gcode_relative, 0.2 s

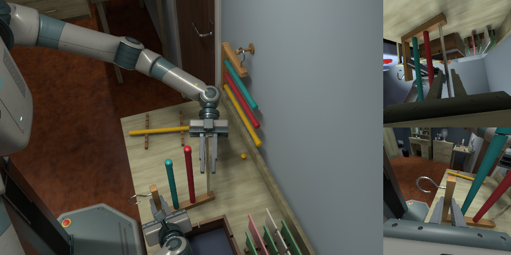R 410 -194 113, -9 89 -44, 99 10 0, 19. L 589 -168 180, -31 -90 -32, 94 -33 0, 24. Base. Camera 428 -739 1029, 14 66 -74, 96 -27 -6

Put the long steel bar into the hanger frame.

T1 G91 G1 X0.0 Y0.0 Z0.0 A0.0 B0.0 C0.0 S0.0
T2 G91 G1 X0.2 Y0.7 Z0.5 A0.0 B0.3 C-0.3 S23.8
